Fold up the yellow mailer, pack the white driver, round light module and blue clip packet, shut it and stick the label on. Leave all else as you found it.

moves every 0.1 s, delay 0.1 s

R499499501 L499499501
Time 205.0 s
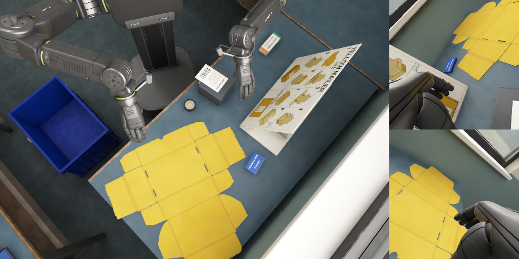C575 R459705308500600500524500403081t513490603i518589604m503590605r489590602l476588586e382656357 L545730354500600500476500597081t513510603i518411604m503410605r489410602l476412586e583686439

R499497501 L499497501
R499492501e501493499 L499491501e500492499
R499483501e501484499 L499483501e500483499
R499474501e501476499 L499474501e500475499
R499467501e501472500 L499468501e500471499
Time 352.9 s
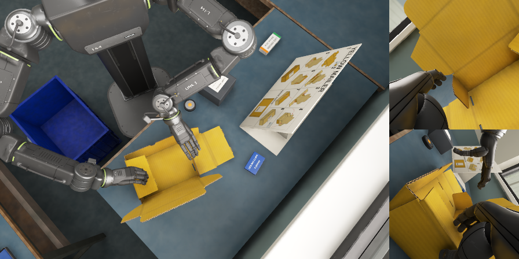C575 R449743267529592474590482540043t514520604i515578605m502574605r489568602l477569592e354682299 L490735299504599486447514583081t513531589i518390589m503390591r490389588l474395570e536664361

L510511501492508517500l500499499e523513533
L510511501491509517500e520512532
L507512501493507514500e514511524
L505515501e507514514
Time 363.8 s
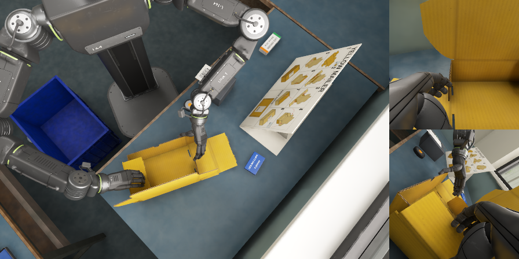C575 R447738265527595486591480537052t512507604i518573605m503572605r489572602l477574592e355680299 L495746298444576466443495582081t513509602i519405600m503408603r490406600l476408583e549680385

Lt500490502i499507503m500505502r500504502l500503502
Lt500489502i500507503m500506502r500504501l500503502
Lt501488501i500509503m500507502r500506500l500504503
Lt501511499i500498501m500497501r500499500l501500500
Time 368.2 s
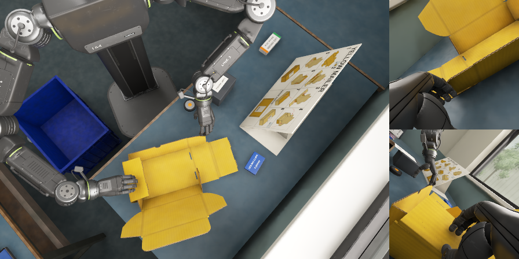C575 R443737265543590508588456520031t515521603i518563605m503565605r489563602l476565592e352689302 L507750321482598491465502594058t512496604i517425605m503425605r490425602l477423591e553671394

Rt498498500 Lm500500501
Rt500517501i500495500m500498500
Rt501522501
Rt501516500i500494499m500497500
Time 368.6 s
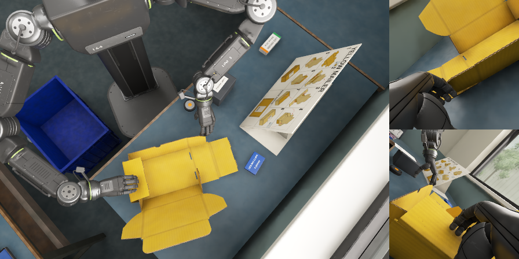C575 R444738265544590508587456520053t511500605i518566606m504565605r489563602l476565592e352690303 L507750320482598491465502594058t512496604i517425605m503425606r490425602l477423591e553671394

hold
R500503501i500494499 Lm500500499
R500508502i500495499 L500500501
R501514502i500495500 L500499502501501500500
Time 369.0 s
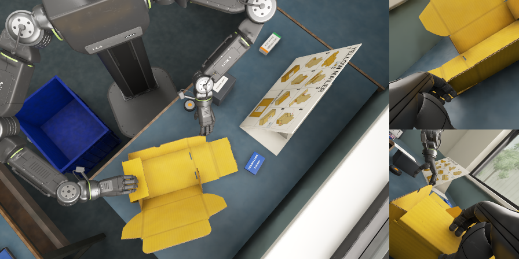C575 R444738265544590508587455520036t512515605i518564605m504564605r489563602l476565592e352690303 L507750320482598491465502594058t512496604i517425605m503426606r490425602l477423591e553671394

R501515502m499497501 L501499498
R500514502i500493500 L503499490
Ri500491499m500491500 L504498482
Ri500490499m500488499 L505495476
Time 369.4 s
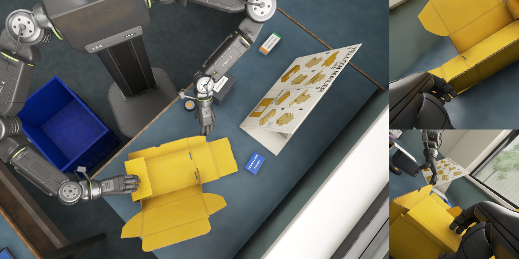C575 R444739265545589508587454520040t512516605i518567606m503570606r489563602l476565592e353692303 L507750320482598492466501594058t512496604i517425605m503426605r490425602l477423591e553670393

Ri500489498m501487498 L502493473500498500500m500500501
Ri500488498m501485498 L499492472500497500500
Ri499487498m501484497 L494492471500494500500e491496473
Rm501483497 L489493471500492500500e489497470
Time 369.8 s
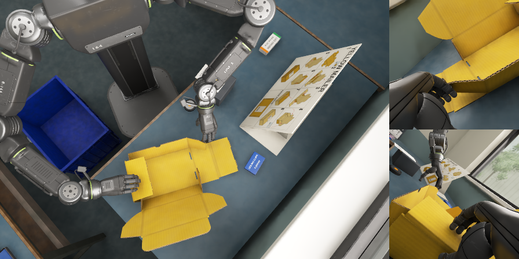C575 R444739265546589508586454520039t512516605i518566606m503569606r489563602l476565592e353692303 L509748312482598492465501594058t512496604i517426606m503425605r490425602l477423591e551669388

Ri499487498m501483497 L483495472500490500500e486501467
Rm501482496 L478496474500488499500i501498499e484505466
Ri499487498m501482496 L475497478500487499500e482506466
Rm501481495 L474498483500488499500e482506469
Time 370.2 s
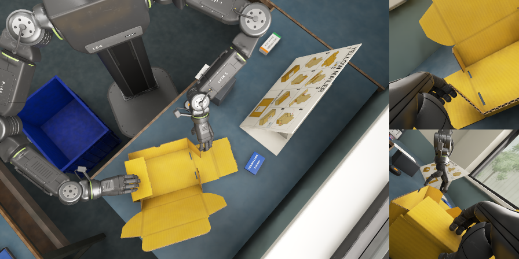C575 R445739265546589508586454520038t512516605i518564605m503567606r489563602l476565592e353692303 L504746303482598490455501589058t512496604i517426605m503426606r490425602l477423591e547669377

Ri500487498 L480499489e487505479
Rm501482496 L487499494499496500500e492503488
Ri500487498m501485496 Li500500501
hold
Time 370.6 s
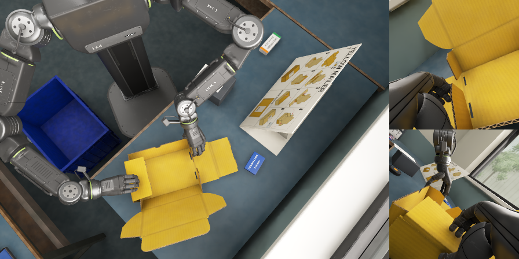C575 R445739265546589508586454520034t512516605i518563605m503561604r489563602l476565592e353692303 L497746298484598488445501584059t511497604i518424605m503426606r490425602l477423591e542671369

Rm500487497 Lt502499501
Rm500489498 Li501501500
Rm500492499 L496500498t501499500i500504500m500504499r500504500l500504501
Ri500487497m500493500 L489500495501498500500t501501500i500510500m500510500r500510500l500510501
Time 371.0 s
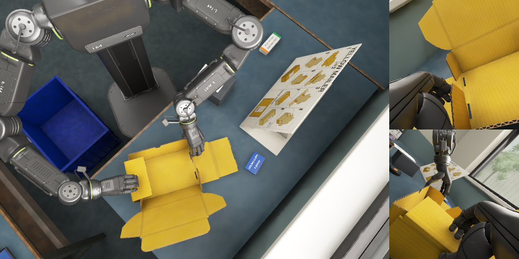C575 R445739265546589508586454520032t512516605i518563605m503557603r489563602l476565592e353692303 L497745298484598488445502584060t512497605i518424605m503426606r490425602l477423591e542671369

Rm500494500 L481500492501497500500i500512500m500512500r500512500l500513500
Rm500495501 L476501492500497499500i500512500m500512500r500512500l500510500
Rm500497502 L477503494t501495501i500503500m500506500r500505500l500503500
Rm500498502 L480504497t502474498i500506499m500502498r500501500
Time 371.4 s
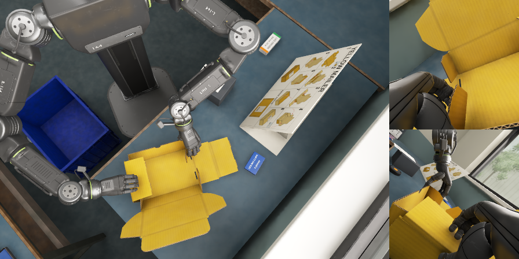C575 R444739265545589508586454520031t512516605i518562605m503557603r489563602l476565592e353692303 L492745297485598488443501582051t512499604i517434606m503437606r490437602l477436592e539672365

Rm500498502 L484504499t504456490i500514496m500505497
L488503500t505454484i500521494m500507496
Ri499491499m500498502 L491502501t504469488i500520494m500506498
Ri499493499m500497501 L493501502499501500500t504477487i499524490m501517496r500505500l500505500
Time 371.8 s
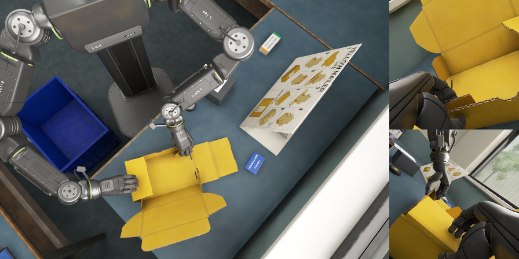C575 R444739265545589508587454520032t512516605i518559604m503561605r489563602l476565592e353692303 L486747296485598487443502582009t513466600i517447603m503444603r490438602l477436592e536674362

L493501503t504483491i499522491r500510500l500510500e499498498
Ri500493499 L493501503499500500500t504484492i499520492m500516496r500514500l500514499
L494501503500498500500t503488495i499512497m500512497r500512500l500512499
Ri500493499m500494499 L495502502500497500500t502492497i500506499m500508498r500506499l501502499
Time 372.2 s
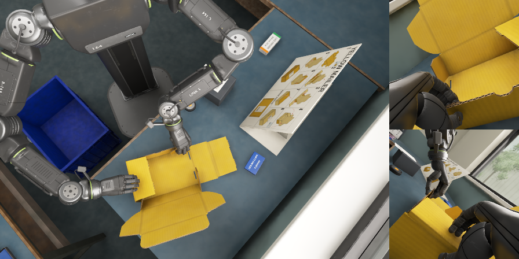C575 R444740266545589508587454520034t512516605i517561605m503564606r489563602l476565592e353692303 L485747297485598486443503582004t512467601i517452603m504450604r490446603l477444592e535674361

Rm500493499 L496502501500497500500t503497500i502500501m501505499l501501500
Ri500493499m500492498 Lt502501501i501497501m500502499
Lt502504501i501496501m500502499r500501499l500499500
Ri500494499 Lt502504501r500501499l500501500
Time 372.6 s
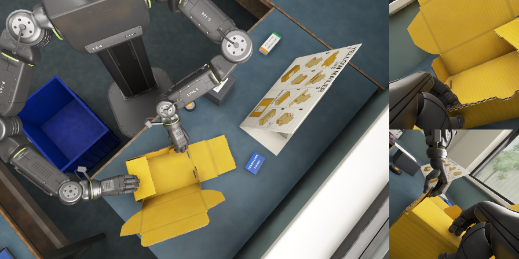C575 R444740265545589508587454520035t512516605i517561605m503565607r489563602l476565592e353692303 L484747298486598485441504581007t511472603i517453604m504452604r489449603l477446592e535675360

Rm500491497 Lt502500501i500501501m500504500l500501500
Lt501500501i500501501m500502501
Rm500490497 Li500501500
Ri500494499 Lm500501500l500501500
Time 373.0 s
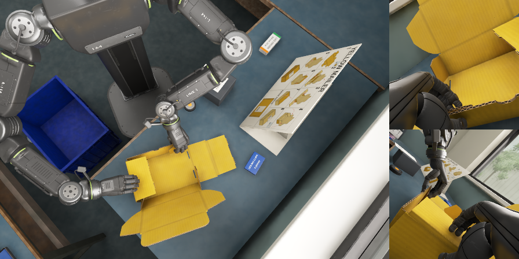C575 R444740265545589508587454520035t512516605i518562605m503564606r489563602l476565592e353692303 L483747298486598485441503580011t512476604i518451605m504454604r489450602l477447592e534675360

Rm500491498 L500501500i500501500m500502500
hold
Rm500491498 Ll500501500
Ri500494499 L500502500
Rm501490498 Lt501499500
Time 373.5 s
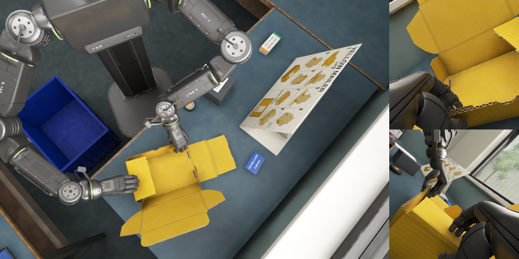C575 R444740265545589508587454520034t512516605i518562605m503564605r489563602l476565592e353692303 L483747298486598485441503580011t512477604i518452605m504454605r489450602l477449592e534675360

Ll500501500
Ri500495499 L500501499i500499500
Rm500490498
Ll500501500
hold
Lt500499500
Lt500501500m500499500l500499500
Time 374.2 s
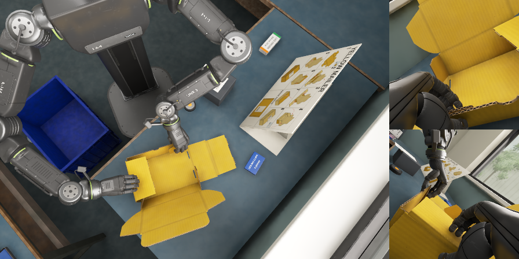C575 R444740265545589508587454520034t512516605i518562605m503563605r489563602l476565592e353692303 L483748298486598485441503580012t512478605i518451605m504455605r489450602l477450592e534675360

Ri500496500 Li500499500r500499500l500498500
Rm500490498 Lt500502500i500498500m500498500r500497500l500497500
Lt500502500i500497500m500497500r500496500l500496500
Lt501504500i500494500m500494500r500494500l500494500
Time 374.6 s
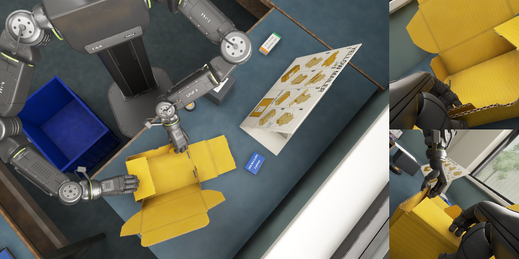C575 R444740265545589508587454520034t512516605i518562605m503563605r489563602l476565592e353692303 L483748298486598485441503580016t512480605i518450605m504453605r489448602l477448592e534675360

Rm500489498 Lt501509499i500488500m500488499r500490500l500489500
Ri500496500 Lt501511499i500487500m500481499r500489500l500488500
Lt501508499m500481499
Lt500502500m500491500
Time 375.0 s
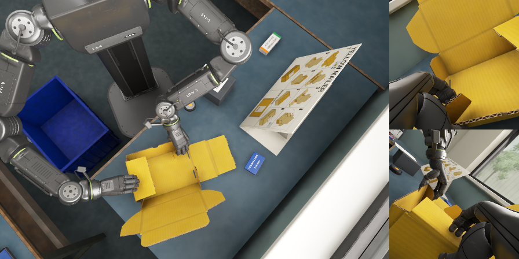C575 R444740265545589508587454520034t512516605i518562605m503563605r489563602l476565592e353692303 L483748298486598485441503580039t512489604i518438605m503437604r489438602l477436592e534675360

Ri500497500m501489498 Lt500497500m500500501
Lt500495500m500504501
L499498500501501500500t500496500
Rm500488498 L499495499501503501500m500502500
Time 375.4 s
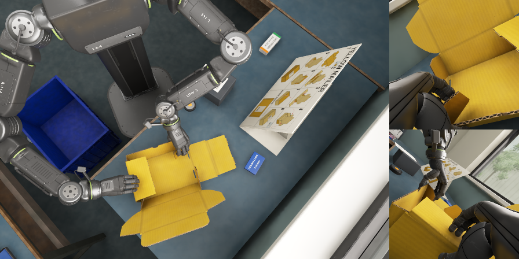C575 R444740265545589508587454520034t512516605i518562606m504564605r489563602l476565592e353692303 L483748297486598485441503580041t513488604i518435605m503434605r489435602l477434592e534675360

L506490498501504501500t500495500i500502500r500503500l500502500
L514484496500505500500t501487498i500506499m500502499r500504500l500504500
L517473495500506499500t501483497i500508499m500503499
L514463495499507498500t501490499i500504500m500502500e512472512
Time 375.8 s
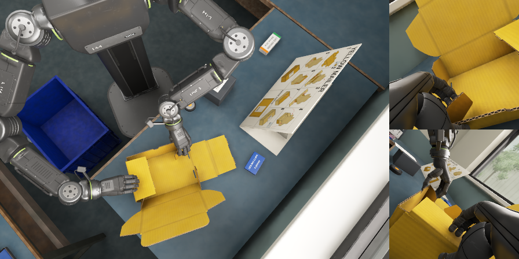C575 R444740265545589508587454520034t512516605i518562606m503564605r489563602l476565592e353692303 L486744297485598487444502583034t513483604i518438605m503436605r489438602l477436592e536673362

Ri500498499 L508465497498510496500i500503500m500503500r500504500l500504500
Rm501487497 L504476498497515493500t500508502i500496501m500500501r500499500l500498500
L502487499496519491500t499511502i500494501m500498501r500495500l500495500
L502493499495521490500
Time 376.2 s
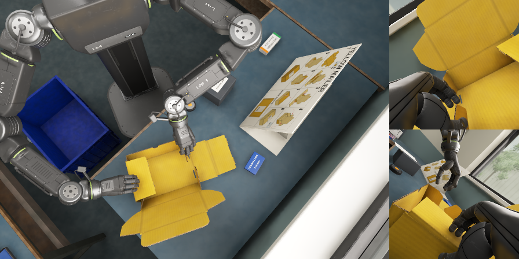C575 R444740265545589508587454520034t512516605i518562605m503563605r489563602l476565592e353692303 L489734296488598486456507589028t513479604i518440605m504438605r489440602l477438592e540665365

Rm500488498 L502495498495521489500m500498500
L503496498495521489500e503493506
Ri499499500 L503497497495521490500e503493506
L503499497495521490500
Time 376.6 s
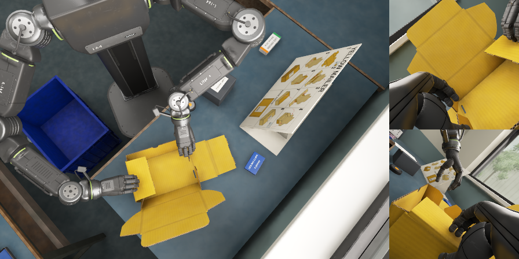C575 R444740265545589508587454520034t512516605i518561605m503563605r489563602l476565592e353692303 L490732295497598482481517597038t512486605i518435606m503436605r489435602l477433592e541663368

Ri500500501 L504500496495521490500
L504501496495521490500
L505502497495521490500
L504502497495521490500e503495505
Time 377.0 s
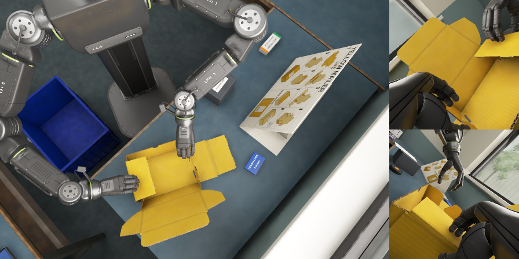C575 R444740265545589508587454520034t512516605i517562606m503563605r489563602l476565592e353692303 L491732294503597476507523597038t512486605i518435606m503435605r489435602l477433592e543661370

L505502497495520490500
Rm500487497 L504502496495520490500
L504502497495520490500
L504502497495521490500
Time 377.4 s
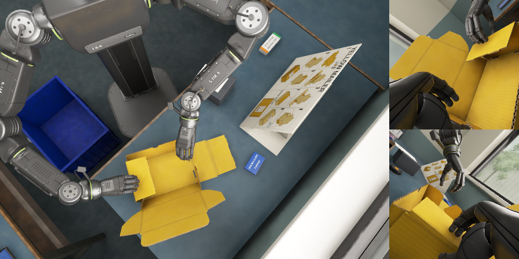C575 R444740265545589508587454520034t512516605i517562606m503563605r489563602l476565592e353692303 L493733292508595469533527590038t512486605i518435606m503435605r489435602l477433592e544659372

L505502497495521489500
Ri501500500 L505502497495521489500
L505503496495521490500
Ri501501500m501486497 L504502497495521490500
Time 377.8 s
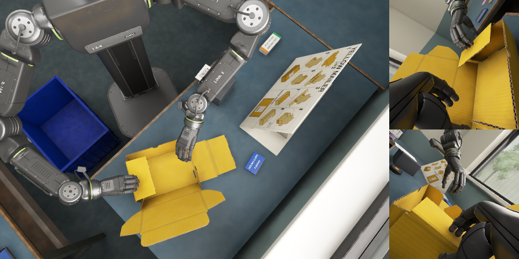C575 R444740265545589508587454520034t512516605i517562606m503563605r489563602l476565592e353692303 L495733291511591461558526578038t512486605i518435606m503435605r489435602l477433592e545659373

L504502497495521490500
Ri500501499 L505502497495521489500
L505503497495521490500
Rm500487497 L505503496495521490500
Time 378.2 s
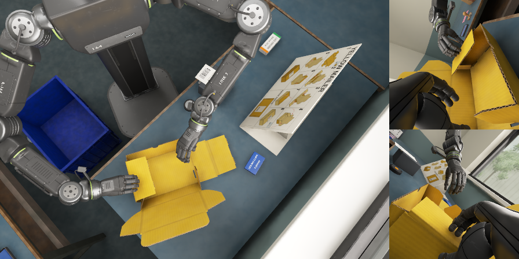C575 R444740265545589508587454520034t512516605i518563605m504563605r489563602l476565592e353692303 L497734290511587453578522559038t512486605i518435606m503435605r489435602l477433592e545658374

Ri500500501 L504503497496521490500
L504504497496520490500
Rm500487498 L505516495496516492500
L507533492497510494500
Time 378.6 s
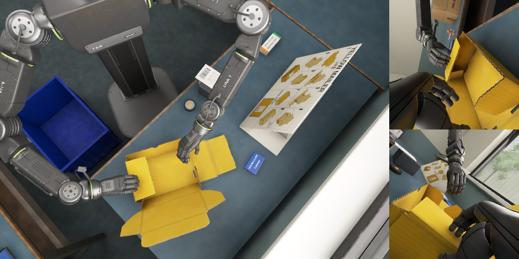C575 R444740265545589508587454520034t512516605i518563606m504562604r489563602l476565592e353692303 L498735288509583445592515537038t512486605i518435606m503435605r489435602l477433592e545658373

Rm500488499 L506540492499505497500
L504537494
L502525497
hold
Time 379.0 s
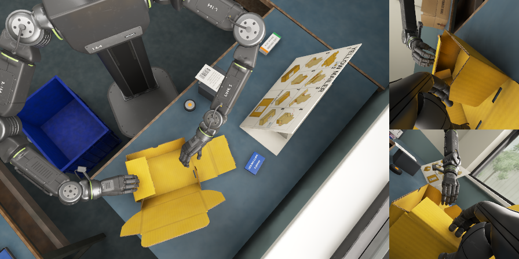C575 R444740265545589508587454520034t512516605i518563606m503562605r489563602l476565592e353692303 L500747286508582444594512531038t512486605i518435606m503435605r489435602l477433592e544669371

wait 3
L499500500
hold
Rm500488499 L499499500
hold
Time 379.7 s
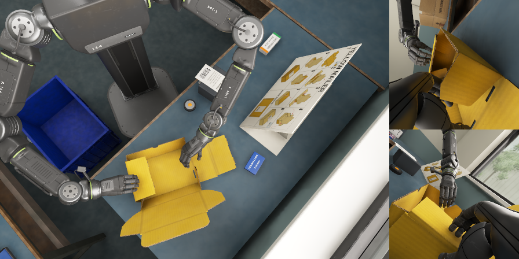C575 R444740265545589508587454520034t512516605i518563606m503562605r489563602l476565592e353692303 L500749286508582444594512531038t512486605i518435606m503435605r489435602l477433592e543672371

L499499499
Rm501488498
hold
L499500500
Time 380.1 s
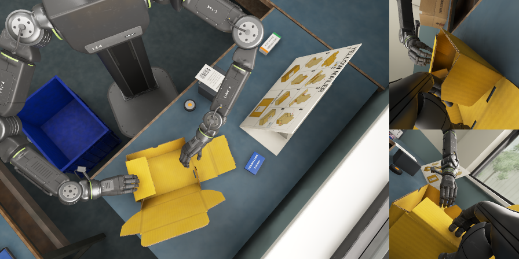C575 R444740265545589508587454520035t512516605i518563606m503563606r489563602l476565592e353692303 L500749286508582444594512531038t512486605i518435606m503435605r489435602l477433592e543671371

hold
L499501501499500500500
L497505501498500500500
L497508500497500499500
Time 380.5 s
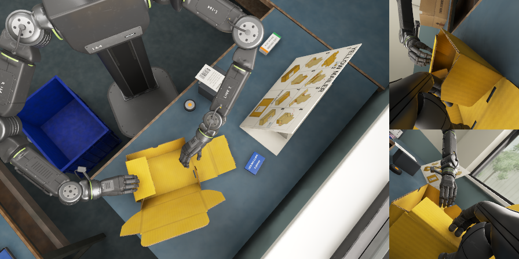C575 R444740265545589508587454520034t512516605i518563606m504563605r489563602l476565592e353692303 L500749286508582443594512531038t512486605i518435606m503435605r489435602l477433592e543672371

L498508498496500499500
L500506496496500498500
L501504494495500498500
L502502492494500498500
